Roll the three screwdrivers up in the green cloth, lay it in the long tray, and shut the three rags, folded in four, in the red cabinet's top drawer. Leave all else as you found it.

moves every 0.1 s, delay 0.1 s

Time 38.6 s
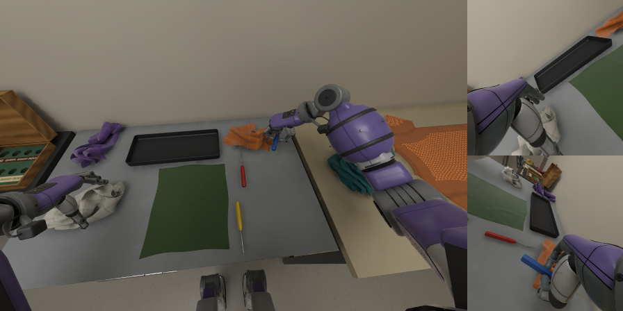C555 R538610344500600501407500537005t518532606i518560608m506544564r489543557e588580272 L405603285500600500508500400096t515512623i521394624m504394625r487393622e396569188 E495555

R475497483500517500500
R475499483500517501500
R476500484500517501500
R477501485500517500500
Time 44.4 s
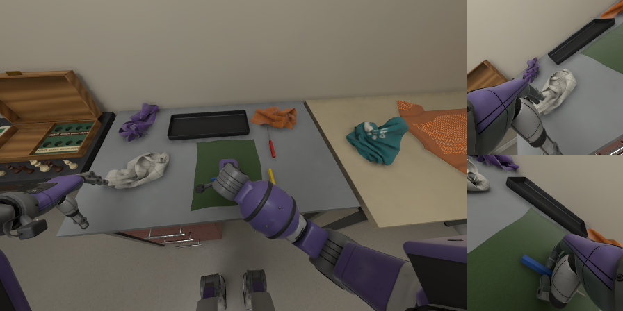C555 R493635317500600500494500600005t517532606i518560608m506544564r489543557e557602253 L405603285500600500508500400096t515512623i521394624m504394625r487393622e396569188 E495555

Rt500498500i500502500
Rt500497500i500503500
Rt500494500i499507500m500499504r500499504
Rm500500506r500499505
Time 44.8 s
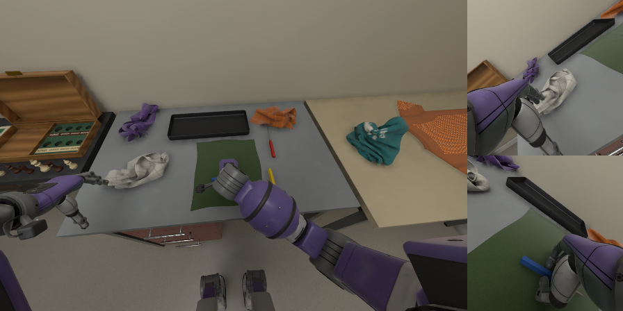C555 R493635317500600500494500600009t517529606i518563608m506544564r489543557e557602253 L405603285500600500508500400096t515512623i521394624m504394625r487393622e396569188 E495555

Rt500497500m500500506r500499505
Rm500500505r501499505
Rm500500504
hold
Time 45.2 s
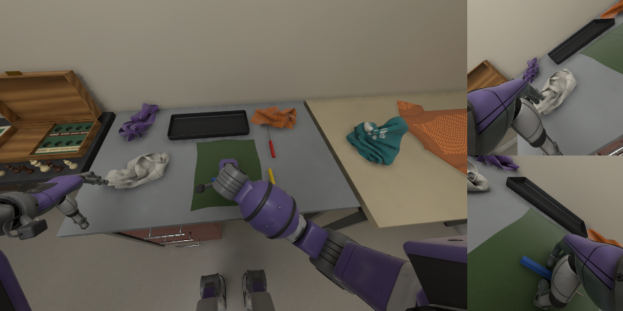C555 R493635317500600500494500600017t517525606i517569608m506544572r490541563e557602253 L405603285500600500508500400096t515512623i521394624m504394625r487393622e396569188 E495555

Rm500500501r500500501
hold
hold
R500493500
R500486500
